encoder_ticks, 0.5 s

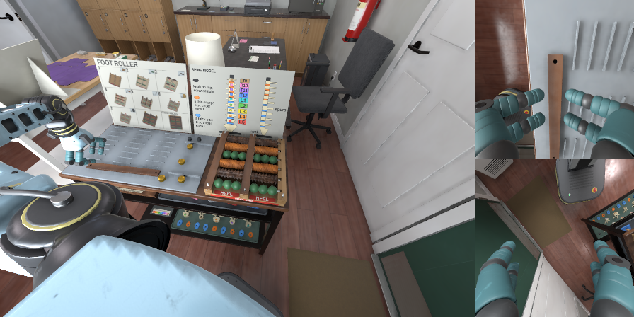R joints 122 84 -91 131 113 -110 -29, 316 -300 264, 0 0 -100, 16 99 0, 112, tips 19 -66 131, 19 66 131, -19 66 131, -19 -66 131. L joints 73 113 -95 68 -76 74 -22, 173 734 61, 0 0 -100, 90 43 0, 25, tips 19 21 109, 19 -20 109, -19 -21 109, -19 20 109. Torso joints 612. Base. Head 33 49. Camera 116 44 549, 55 36 -75, 55 -84 0
3431,3004,1012,3542,3339,797,1713,112,19,-66,131,19,66,131,-19,66,131,-19,-66,131,2878,3332,969,2824,1182,2885,1801,25,19,21,109,19,-20,109,-19,-21,109,-19,20,109,612,0,0,2048,2425,2602

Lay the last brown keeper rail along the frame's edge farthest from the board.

3430,3004,1012,3543,3338,798,1714,112,19,-66,131,19,66,131,-19,66,131,-19,-66,131,2874,3351,911,2994,1148,2795,1944,24,19,20,109,19,-20,109,-19,-20,108,-19,20,109,612,0,0,2048,2425,2602
